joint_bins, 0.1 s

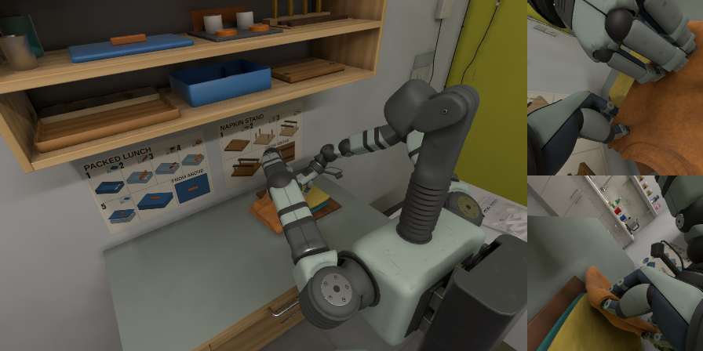R joints 121 29 32 87 -11 -40 -82, 538 -80 102, 1 24 -97, 9 97 24, 2, tips 13 28 105, 19 43 106, 4 42 106, -11 40 103. L joints 111 -14 20 42 -11 -39 -60, 659 -77 102, 29 11 -95, -18 98 6, 2, tips 13 -27 105, 23 -41 105, 1 -41 107, -11 -38 103. Torso joints 664. Base. Camera -165 475 800, 73 -41 -55, -52 -85 -6

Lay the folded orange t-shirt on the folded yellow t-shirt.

128 128 128 128 128 128 128 0 128 128 128 128 128 128 128 128 128 128 128 128 128 128 128 128 128 128 128 0 128 128 128 128 128 128 128 128 128 128 128 128 128 128 122 128
